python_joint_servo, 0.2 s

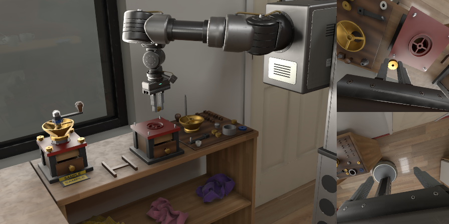R joints 130 40 -114 119 -78 28 166, 454 -282 368, 0 0 -100, 0 -100 0, 110. L joints 100 51 -115 102 -71 3 151, 498 393 158, 0 -1 -100, -20 98 -1, 24. Torso joints 799. Base. Camera -781 1090 674, 81 -47 -35, -52 -85 -5
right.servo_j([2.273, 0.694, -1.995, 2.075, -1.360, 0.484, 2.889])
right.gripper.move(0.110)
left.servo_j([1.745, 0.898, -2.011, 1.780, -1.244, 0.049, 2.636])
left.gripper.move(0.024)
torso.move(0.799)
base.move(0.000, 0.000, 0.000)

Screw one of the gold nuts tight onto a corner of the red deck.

right.servo_j([2.273, 0.695, -1.995, 2.076, -1.360, 0.483, 2.889])
left.servo_j([1.727, 0.894, -2.013, 1.771, -1.235, 0.031, 2.639])
left.gripper.move(0.001)
